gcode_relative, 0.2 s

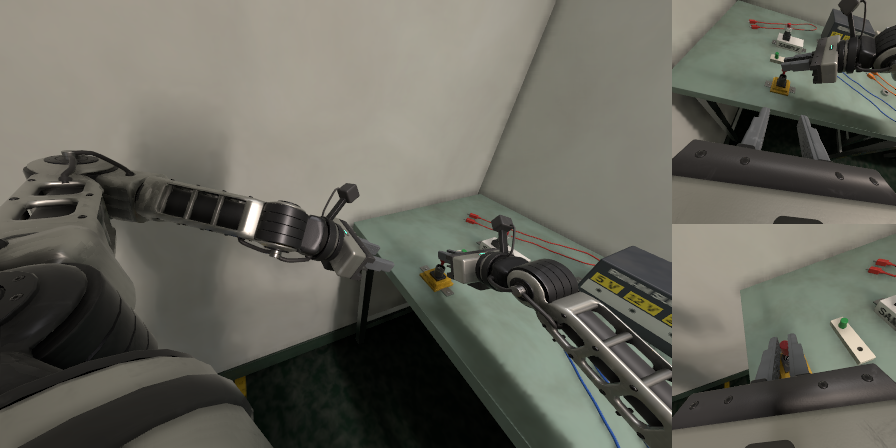R 585 86 894, 56 65 -52, 76 -66 0, 13. L 412 183 961, 71 -41 -57, -50 -86 0, 40. Base. Camera 109 54 1263, 65 50 -58, 61 -79 0

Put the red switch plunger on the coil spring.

T1 G91 G1 X-0.6 Y0.1 Z-1.2 A0.0 B0.0 C0.0 S7.9
